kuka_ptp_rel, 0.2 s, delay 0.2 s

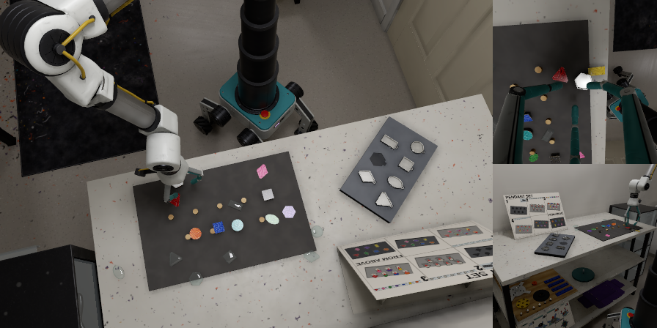R joints -3 104 -68 121 54 -26 -66, 179 -558 57, -3 0 -100, -36 93 2, 57, tips 0 -35 199, 30 17 200, -30 18 200. Torso joints 531. Base. Camera 544 -661 1242, -21 22 -95, 74 67 -1

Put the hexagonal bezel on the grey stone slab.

PTP_REL {A1 0.46, A2 -0.27, A3 -1.24, A4 -0.12, A5 -1.72, A6 0.10, A7 2.91}
GRIP(56.6)
